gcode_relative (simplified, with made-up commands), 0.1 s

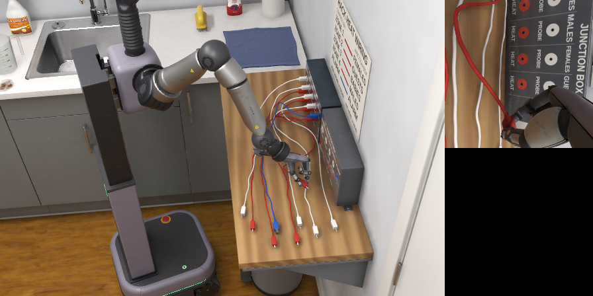R 425 -518 73, 4 -57 -82, 100 7 0, 2, tips 13 28 105, 14 49 106, 5 37 53, -8 35 48. Base. Camera -174 -1566 1328, 23 70 -68, 93 -35 -5

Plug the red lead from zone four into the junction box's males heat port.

G91 G1 X3.5 Y10.1 Z-0.6 A0.0 B0.0 C5.1 S0.0
